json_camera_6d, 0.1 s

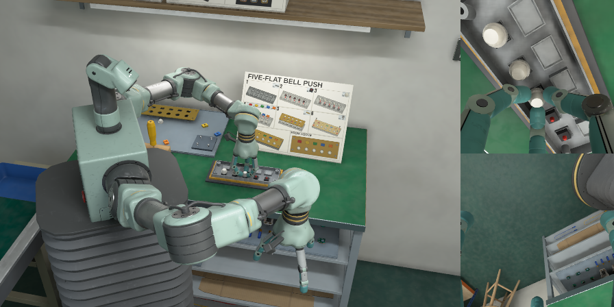R 145 262 1283, 0 80 60, -30 -57 76, 142, tips 0 -82 147, 71 41 147, -71 41 147. L 55 68 1940, -1 80 60, 21 -58 79, 16, tips 0 16 146, 14 -8 147, -14 -8 147. Base. Camera 1254, 0 -80 -60
{"right": {"position": [0.145, 0.262, 1.283], "rotation": [-0.955, 0.175, -0.239, -0.296, -0.574, 0.763], "gripper": 0.142, "thumb": [0.000, -0.082, 0.147], "index": [0.071, 0.041, 0.147], "middle": [-0.071, 0.041, 0.147]}, "left": {"position": [0.055, 0.068, 1.940], "rotation": [-0.977, -0.131, 0.165, 0.211, -0.582, 0.785], "gripper": 0.016, "thumb": [0.000, 0.016, 0.146], "index": [0.014, -0.008, 0.147], "middle": [-0.014, -0.008, 0.147]}, "base": [0.000, 0.000, 0.000]}

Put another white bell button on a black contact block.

{"right": {"position": [0.146, 0.262, 1.283], "rotation": [-0.955, 0.175, -0.238, -0.296, -0.574, 0.764], "gripper": 0.142, "thumb": [0.000, -0.082, 0.147], "index": [0.071, 0.041, 0.147], "middle": [-0.071, 0.041, 0.147]}, "left": {"position": [0.055, 0.068, 1.941], "rotation": [-0.977, -0.132, 0.165, 0.211, -0.582, 0.785], "gripper": 0.022, "thumb": [0.000, 0.018, 0.146], "index": [0.017, -0.010, 0.147], "middle": [-0.016, -0.009, 0.147]}, "base": [0.000, 0.000, -0.001]}
